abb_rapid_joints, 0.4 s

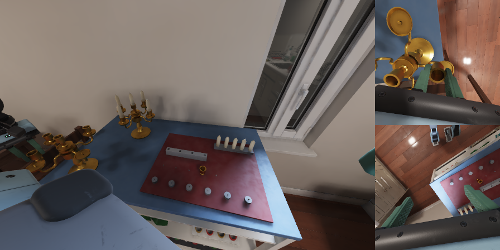R joints 139 34 -67 109 127 -115 88, 334 -147 480, 0 0 -100, 0 100 0, 110. L joints 72 132 -75 103 114 -68 58, 146 689 227, 3 0 -100, -100 2 -3, 29. Torso joints 449. Base. Head 30 36. Camera 164 44 588, 70 40 -59, 50 -87 0
T_ROB_R: MoveAbsJ [139.0,34.2,-67.0,109.0,127.3,-115.2,88.4], vmax, fine, tool0;
T_ROB_R: g_MoveTo 110.0;
T_ROB_L: MoveAbsJ [71.6,132.1,-74.9,102.5,113.9,-68.0,58.2], vmax, fine, tool0;
T_ROB_L: g_MoveTo 29.5;
Set_torso [448.7];
Set_base [0.0,0.0,0.0];
Set_head [30.1,36.4];

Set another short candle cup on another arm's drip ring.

T_ROB_L: MoveAbsJ [72.6,131.3,-79.4,96.2,115.2,-67.1,57.2], vmax, fine, tool0;
T_ROB_L: g_MoveTo 0.3;
